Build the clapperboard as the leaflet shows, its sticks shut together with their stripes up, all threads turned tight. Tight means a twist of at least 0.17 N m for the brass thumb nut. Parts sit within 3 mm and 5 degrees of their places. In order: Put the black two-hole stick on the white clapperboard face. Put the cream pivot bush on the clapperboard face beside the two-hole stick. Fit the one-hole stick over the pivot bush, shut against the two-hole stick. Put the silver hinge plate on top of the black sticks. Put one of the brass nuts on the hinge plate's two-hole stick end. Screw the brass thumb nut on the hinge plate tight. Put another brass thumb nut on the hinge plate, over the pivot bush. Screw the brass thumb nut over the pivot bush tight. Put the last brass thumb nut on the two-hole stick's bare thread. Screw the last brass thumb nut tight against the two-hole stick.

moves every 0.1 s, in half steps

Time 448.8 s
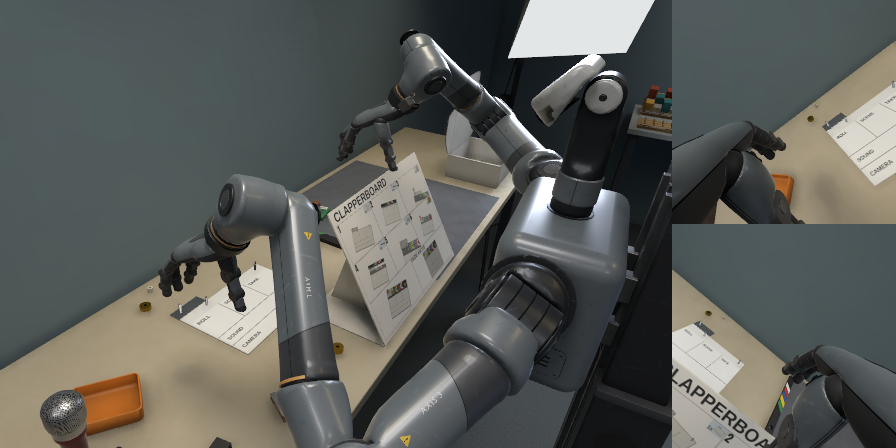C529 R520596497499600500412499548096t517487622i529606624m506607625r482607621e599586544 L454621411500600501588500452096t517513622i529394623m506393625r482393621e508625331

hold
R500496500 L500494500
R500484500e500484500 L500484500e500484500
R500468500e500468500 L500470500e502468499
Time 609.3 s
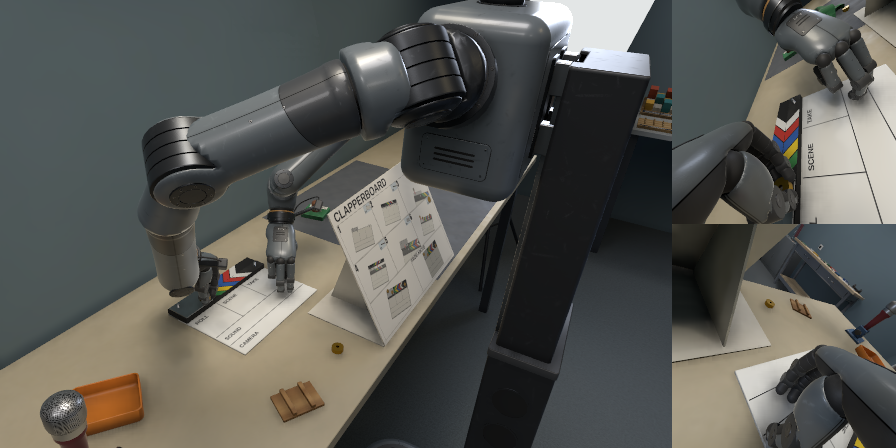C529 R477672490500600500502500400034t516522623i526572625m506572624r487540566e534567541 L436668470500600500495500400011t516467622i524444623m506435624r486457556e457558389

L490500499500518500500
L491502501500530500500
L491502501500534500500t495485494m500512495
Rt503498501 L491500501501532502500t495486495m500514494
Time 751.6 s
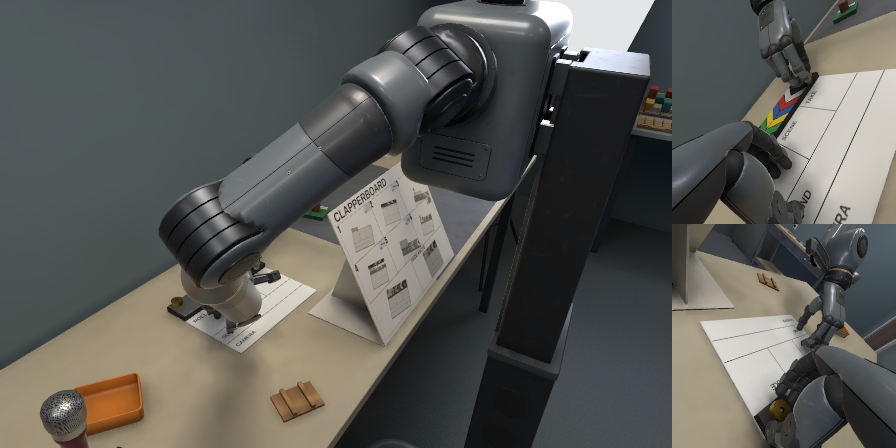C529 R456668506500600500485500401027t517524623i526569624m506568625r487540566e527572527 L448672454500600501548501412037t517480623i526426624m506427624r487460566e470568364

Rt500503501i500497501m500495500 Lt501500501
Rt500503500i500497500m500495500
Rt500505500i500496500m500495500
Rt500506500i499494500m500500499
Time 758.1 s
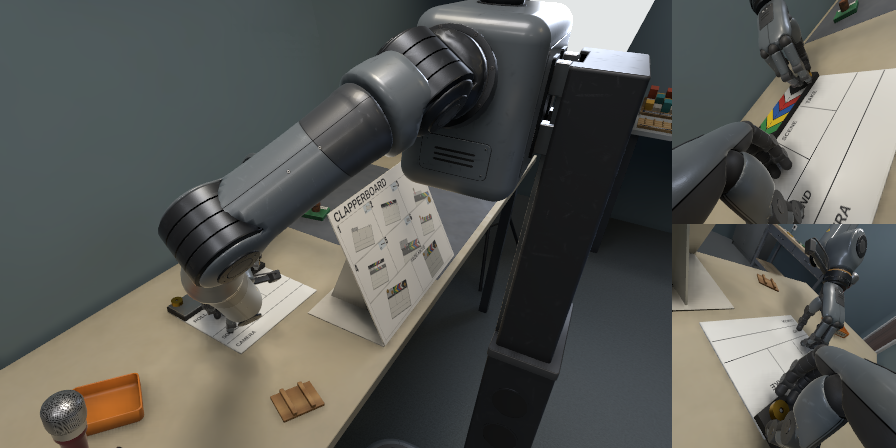C529 R456668506500600500485500401025t517526624i525568625m506567625r487540566e527572527 L448672454500600500549500413037t517480623i526427625m506427625r487460566e470567364

Rt501513497i500495499m500494498r500500499
Rt500501500i500498500m500498500r500500501
Ri500496500m500496500
R499502498t499497501m500502501 Li500498500m500499500
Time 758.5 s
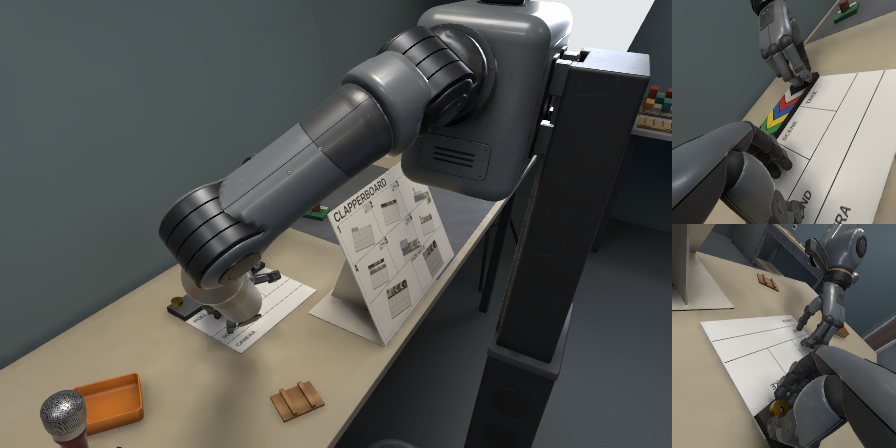C529 R456668506500600500485500401020t517528624i525564624m506564624r487540567e527572527 L448672454500600501549501413037t517480624i526427625m506427625r487460566e470568364

Rt500501500m500499500
Rt502520494i499493498m500492497r500501498
Rt504536484i499485494m500482492r500500497 Li500498500
Rt505540481i499482493m500481491
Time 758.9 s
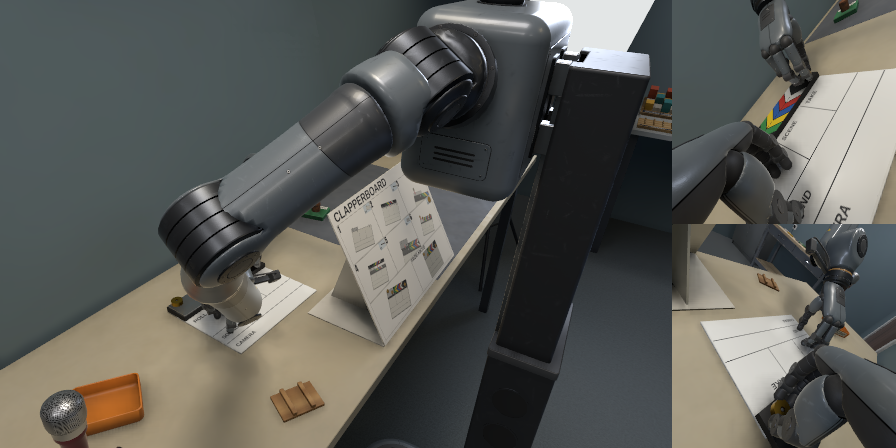C529 R456668507500600500485500401014t517532623i525562624m506563624r487540565e527572527 L448672454500600500549500413037t517480623i526427624m506427624r487460566e470567364

Rt504535484i499484494m500482492r500500497
Rt504533485r500500497 Li500498501
R497502499t504531487i499486495m500484493r500500497 Lm500499501
R497502499500502500500t503528489i499488496m500487494r500500497 Lt500500501
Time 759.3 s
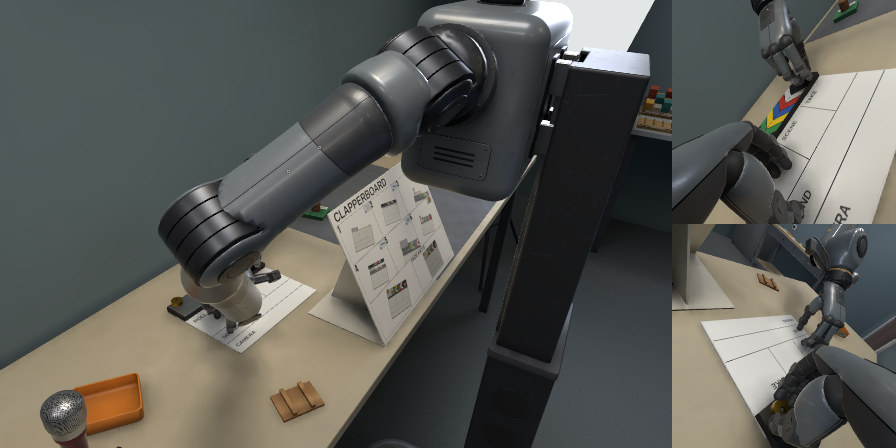C529 R456668507500600500484500401014t517532623i525561624m506563624r487540562e527572527 L448672454500600501548501413037t517480623i526427625m506427625r487460566e470567364

R497502499500512500500t503524491i499490496m500488495r500500497
R497504499500526500500t502521492i499491497m500490496 Li500497500
R497504499500544500500t502519493i499492497m500491496r500501497 Lt500501500m500499500
R497502499502560499500t502518494i499493498
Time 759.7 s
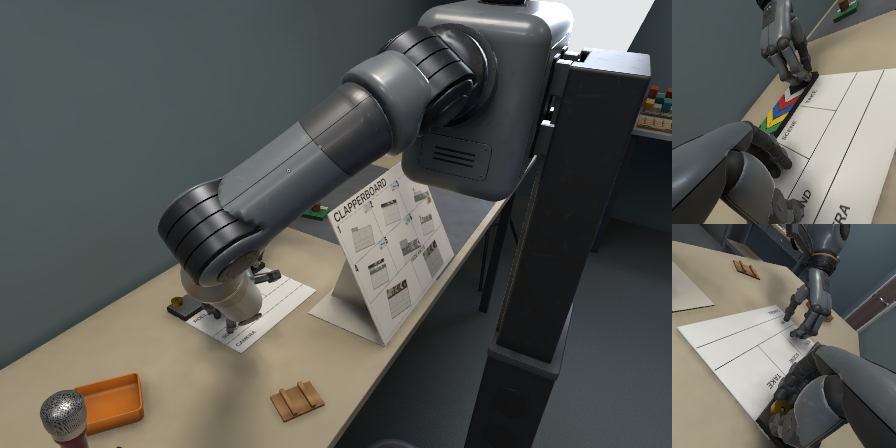C529 R456668506500600500461500408015t516531623i525561624m506563624r487541558e531570534 L448672454500600500549500413037t517479624i526426625m506426625r487460566e469567364

R497504499502576499500t503519494
R494504499500588500500t503522492i499491497m500489495r500501499
R494504499500594500500t503523492i499490497m500489496 Lt500501500
R493504497499594498500t503524491r500501499
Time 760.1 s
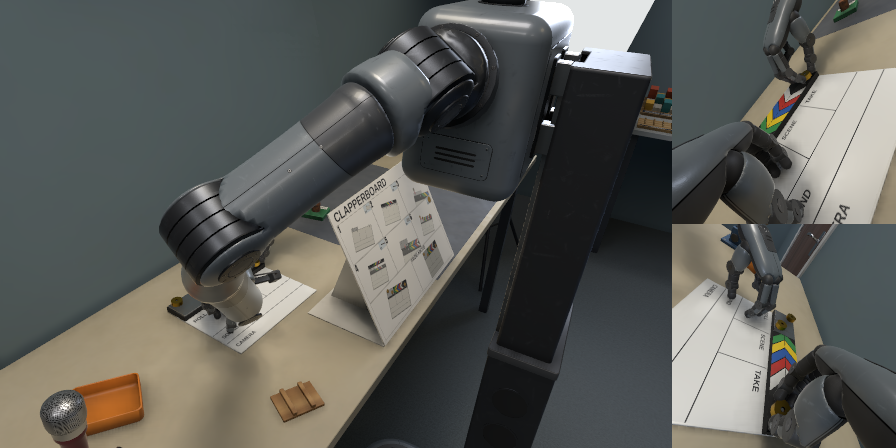C529 R456668506500600500413500451015t517531623i525561624m506563624r487542557e537564544 L448672454500600500549500413037t517479624i526426624m506426625r487460566e470567364

R493502497499594498500t503526490i499490496m500488495e448434493 Lt500502500
R494502499500592500500
R496504500502582499500t504525491i499491497e463478476 Li500499501m500500501
R497504502503570498500i499492497
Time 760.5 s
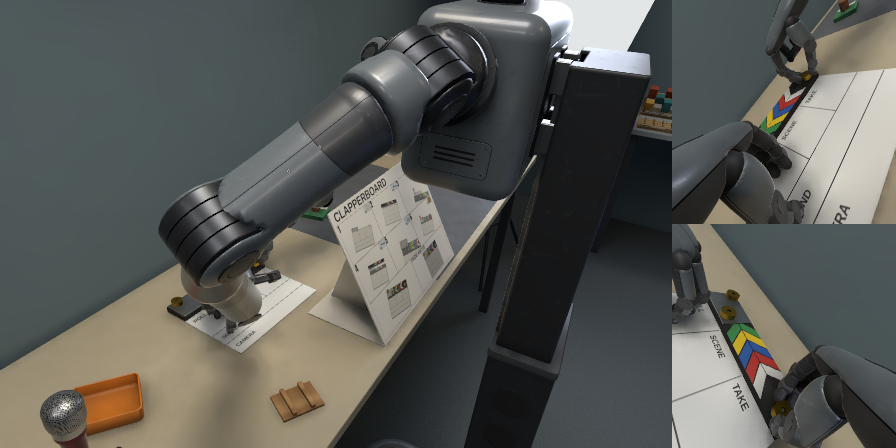C529 R456668506500600498401500513014t515531623i525561623m506563624r486542556e528555542 L448672454500600500548501413037t517480623i526426625m506426625r487460566e470567364

R497504502503552498500
R499504503502536499500
R499504503502520499500t505517495i500495499m500492497r500501500
Rt505518494i499493498m500491496
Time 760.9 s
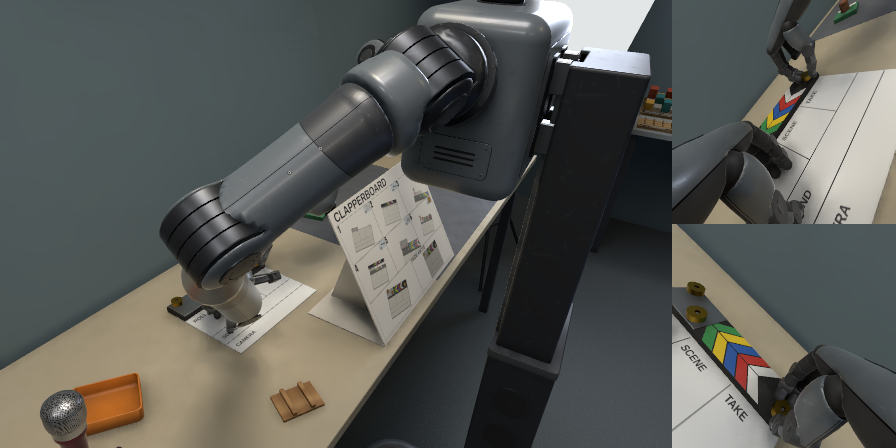C529 R456668506500600500406500535015t516531623i525562624m506563624r486543556e526556539 L448672454500600501548501413037t517480623i526427625m506427625r487460566e470568364

Rt505520493i499491497m500489496 Lm500499500
Rt504523492i499490497 Li500498500
Rt504524491i499489496m500488495
R498504501499506498500
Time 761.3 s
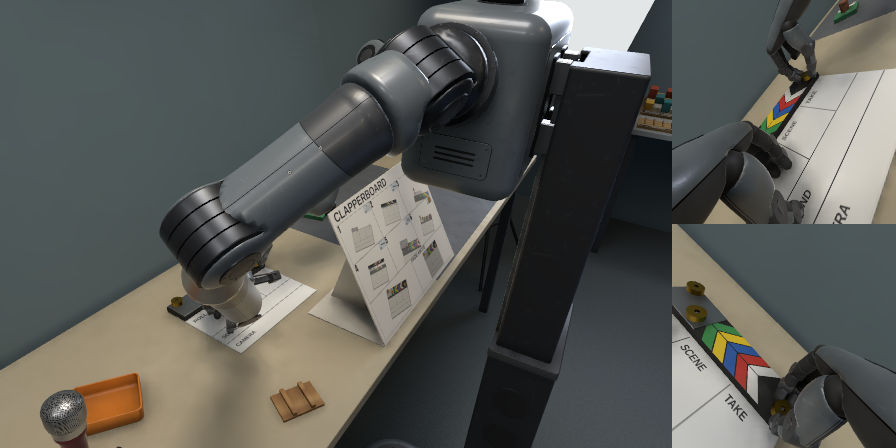C529 R456668506500600500406500535014t516532623i525562624m506563624r486543556e526556539 L448672454500600501548501413037t517480623i526426625m506426625r487460566e470568364

R498504501499516498500
R498504501500528500500
R498504501502538499500e491512482
R498504501502532499500
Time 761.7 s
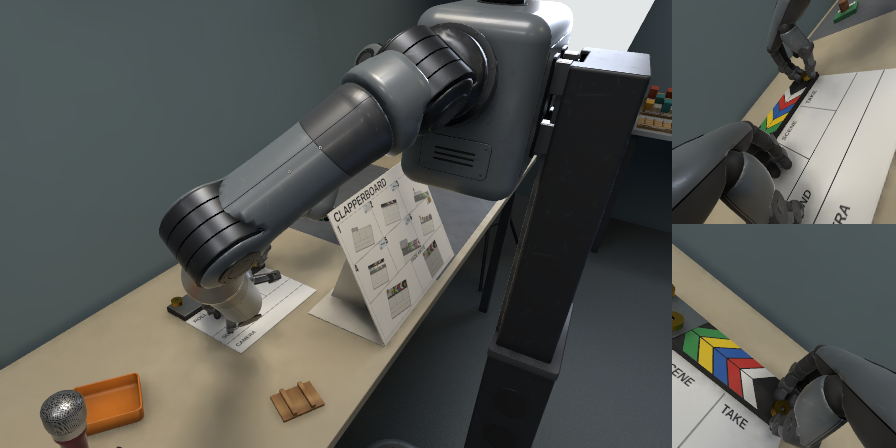C529 R456668506500600500416500555014t516532623i525562624m506564624r486543556e525558537 L448672454500600501548501413037t517480623i526426625m506426624r487460566e470567364

R500504500500520500500
R501504502 Li500498501
R501504502499502498500 Lt500501501
hold
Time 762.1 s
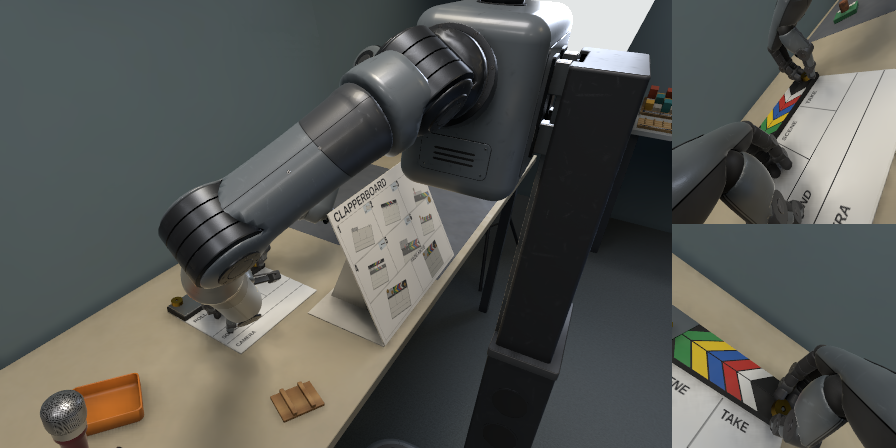C529 R456668506500600500419500559014t515532623i525562624m506564624r486543556e525559536 L448672454500600501548501413037t517480624i526427625m506426625r487460566e470567364

hold
R499504503500516500500t507523492m500487495
R500504500500532500500
R500504500499536498500e492514479 Lm500501500
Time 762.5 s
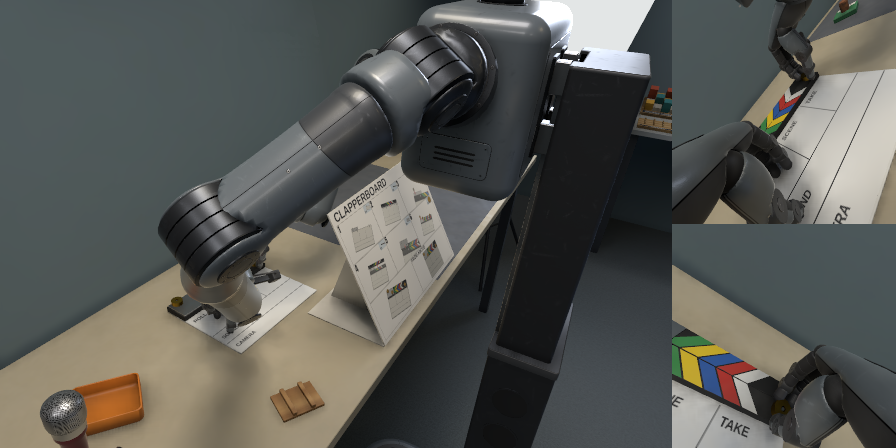C529 R456668506499600500429500570014t516532623i525562624m506564624r486543556e524560535 L448672454500600501548500413037t517480624i526426625m506426625r487460566e470567364

R500504500501532497500 Li500498500
R500504500501520497500
hold
Rt506522492 Lt500502500
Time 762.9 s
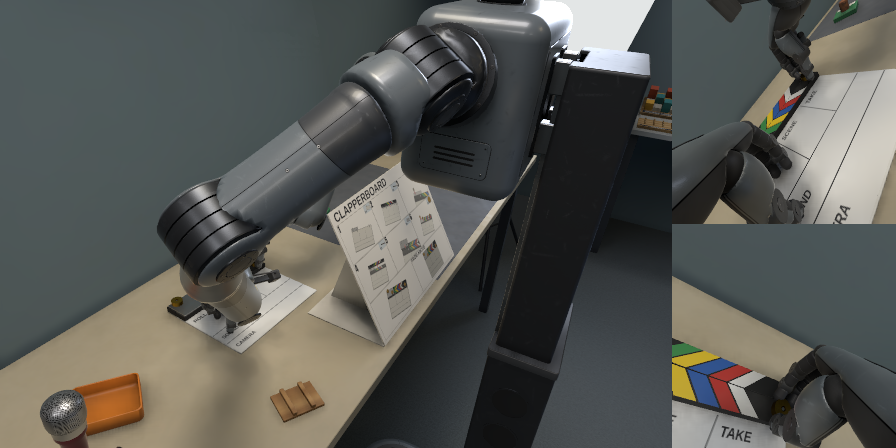C529 R456668506500600500437500578014t516532623i525562624m506564624r486543556e523562532 L448672454500600500548500413037t517480624i526426625m506426625r487460566e469567365

R503504501
R503504501500504500500
R501504502500518500500
R500504500499532498500t507521493i499490497m500488495
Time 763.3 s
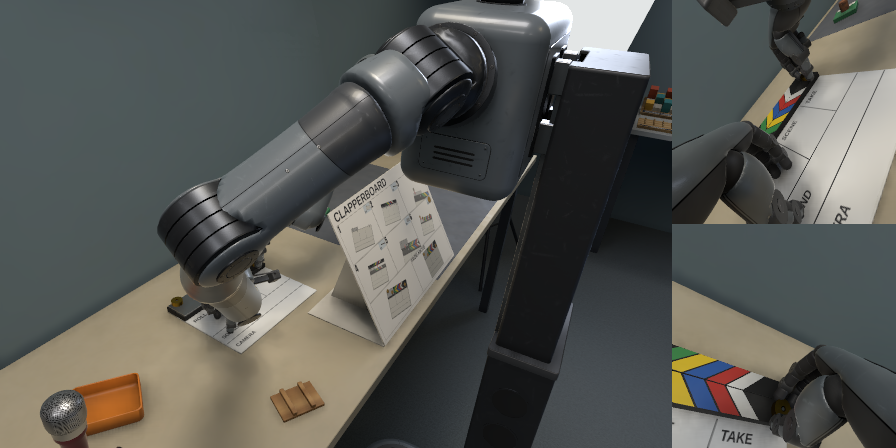C529 R456668506500600500444500583014t516532623i525562624m506564624r486543556e523563531 L448672454500600500548500412037t517480624i526427625m506427625r487460566e470567364

R501504502499536498500 Lm500499500
R503504501500532500500e494512480
R502504499500520500500
hold
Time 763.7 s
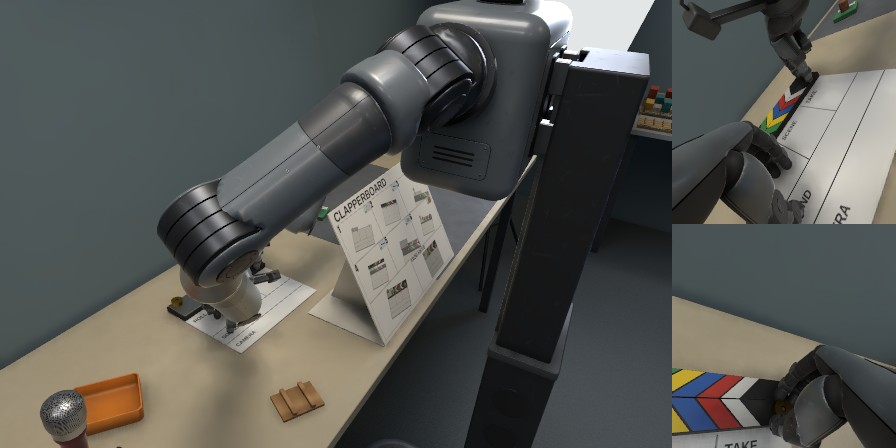C529 R455668506499600500459500591015t516532623i525562624m506564624r486543556e522565527 L448672454500600500548500412037t517480624i526426625m506426624r487460566e470567364

R503504501
Rt508520493i499491497
R503504501499504498500
R503504501499518498500
R502504499499532498500
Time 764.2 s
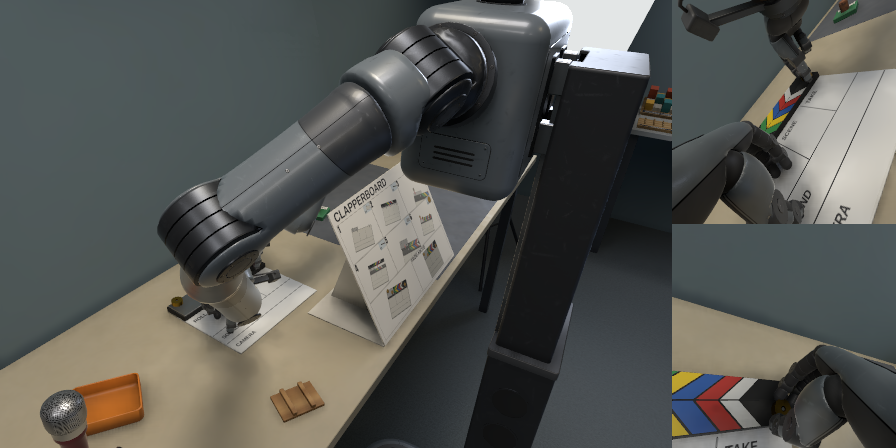C529 R455668506500600500464500593015t516532623i525562624m506564624r486543556e522566526 L448672454500600500548500413037t517480624i526426625m506426624r487460566e470567364

R502504499499536498500
R502504499502532499500
R502504499502520499500
Rt503520493i499491497m500486494 Lt500502500
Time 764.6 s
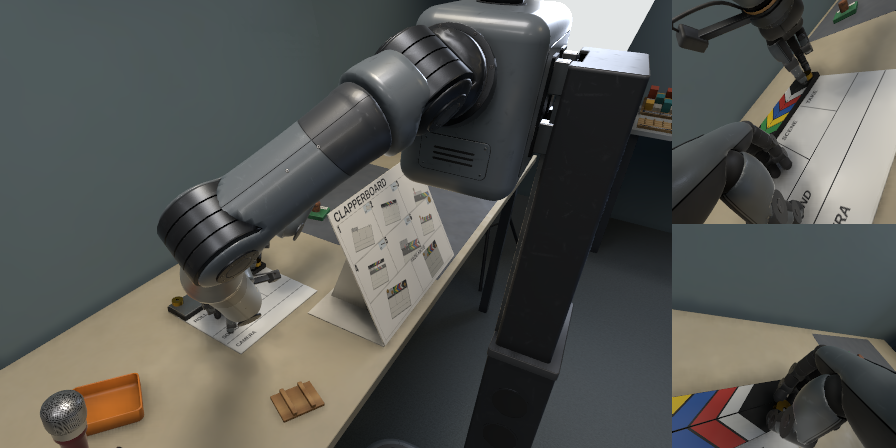C529 R455668506500600501484499599012t522534623i525560623m506564624r486543556e522569522 L448672454500600500548500412037t517480624i526427625m506426624r487460566e470567364

Rt500519493m500485494 Lm500500501
R504504500497502499500
Rt499519493 Lt500501500i500497501
Lm500499501
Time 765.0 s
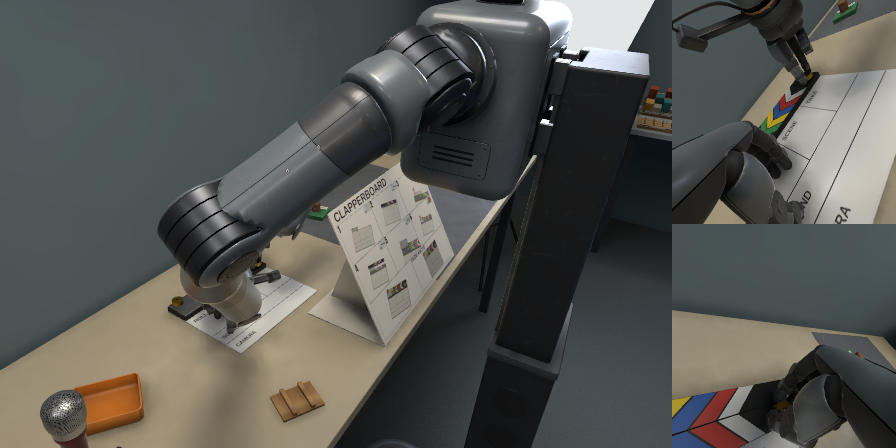C529 R455668506500600500485500599011t521534623i525559623m506564624r486543556e522569522 L448672455500600501548501412037t517481623i526427624m506427624r487460566e470567364

Rt499514495i500494498m500489495 Lt500504500i501493501m500495501
Rt500505499i500498500m500496499 Lt500508500i501489500m500491500
Rt500499500i500501500m500501500 Lt500510500i501487500m500489500
Ri500501500m500501500 Lt500511500i501486500m500489500
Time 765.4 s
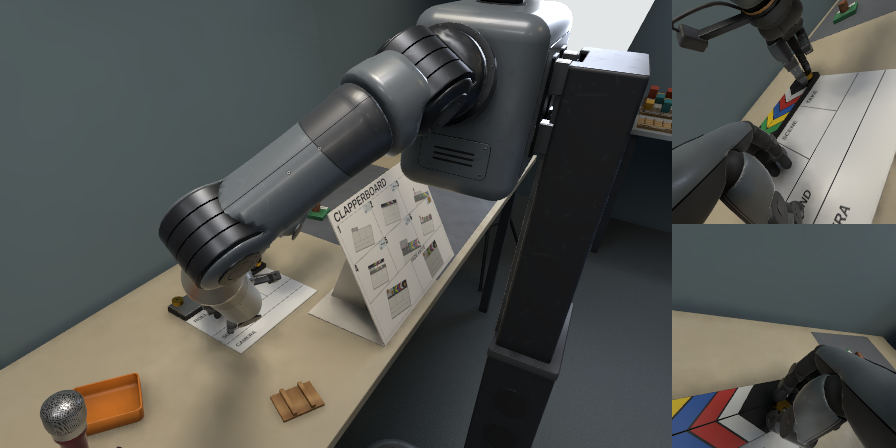C529 R455668506500600500485500599013t521533623i525561624m506565625r486543556e522569522 L448672454500600501548501412041t517481623i526424624m506422624r487460566e470568364

R502504499t500498500i500502500m500501500 Lt500511501m500492501
Rt500498500i500502500m500502500 Lt500511501i501487501
Rt500493500i501506500m500505500r500499502
R503504501500500500500t498487500i501515500m500512499r500498505 Lt499509500
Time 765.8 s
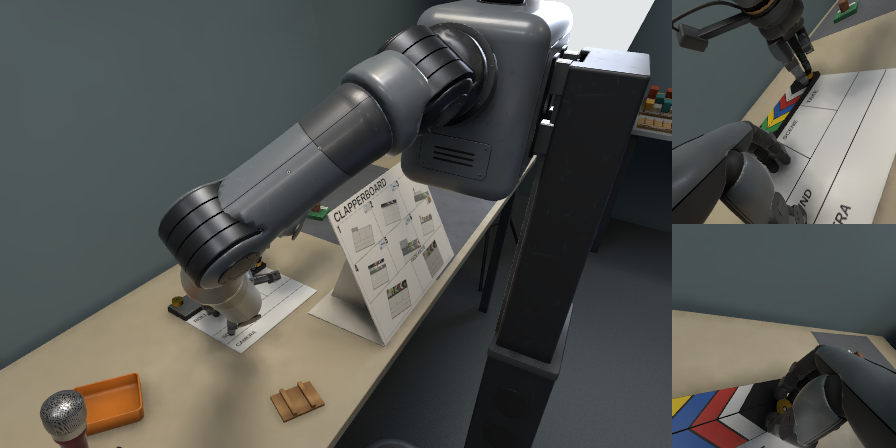C529 R455668506500600500485500599020t521530623i525564624m506569625r486543557e522569522 L448672454500600501548501413053t517487624i527419625m506418624r487460566e470567364

Rt497484500i502521500m500514499r500497506 Lt499507500i501492500m500497501
Ri501516500m500509500r500498507 Lt499497500i500499500m500501500
Rt498493501i501505501r500499505 Lt500486499i500505499m500505499r500500498
Rm500500501r500500504 Lt501479498i499508499m500508499r500500497
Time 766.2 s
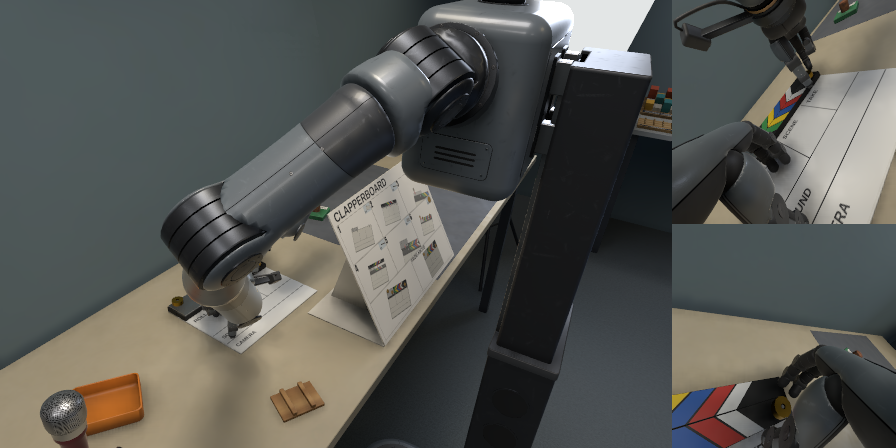C529 R456669506500600500485500599051t518515623i527583624m506581624r487540564e522569522 L448672454500600501549501413058t517492624i527418625m506417624r487460566e470568364

Rt499499500 Lt501478498i499509499m500508499
R496500500i500498500 Lr500500497
Lt501488499m500502500r500500497
Lt501495499i500506500
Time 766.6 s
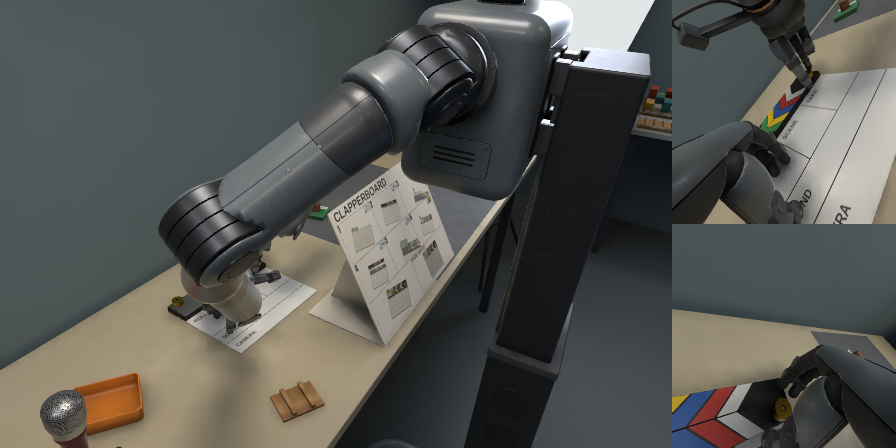C529 R456668506500600500485500599050t517514623i527580625m506581625r487540566e522569522 L448672454500600500549500413041t516479623i527419624m506425623r487460562e470567364

R498500501 Lt501499500i500505500m500499501r500500497
R498498501 L502512496t501501500i500503500m500497500
R498494501 L501506494t501502500m500497500r500499498
R497488499 L501498494t501503500i500502500m500497500r500499500
